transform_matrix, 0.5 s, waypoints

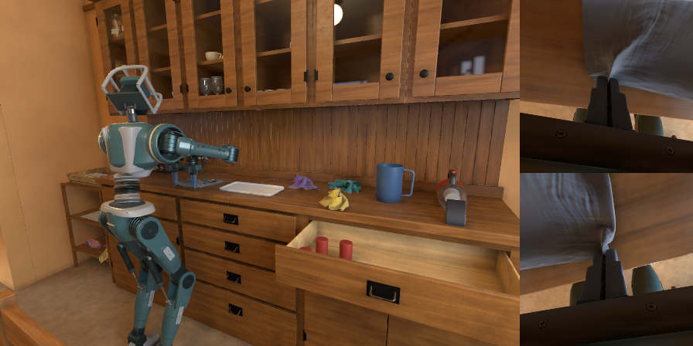R 343 -40 217, 1 1 -100, 1 -100 -1, 2. L 344 127 214, 2 0 -100, 0 -100 0, 2. Base. Camera -770 -1289 599, 80 56 -20, 57 -82 -3
right matrix: 1.000 0.010 0.011 0.343 0.010 -1.000 0.008 -0.040 0.011 -0.008 -1.000 0.217; gripper: 0.002
left matrix: 1.000 0.001 0.017 0.344 0.001 -1.000 -0.002 0.127 0.017 0.002 -1.000 0.214; gripper: 0.002
base: 0.000 0.000 0.000

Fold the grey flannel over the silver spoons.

right matrix: 1.000 0.010 0.009 0.340 0.010 -1.000 0.009 -0.040 0.009 -0.009 -1.000 0.203; gripper: 0.003
left matrix: 1.000 0.002 0.014 0.342 0.002 -1.000 -0.002 0.127 0.014 0.002 -1.000 0.201; gripper: 0.003
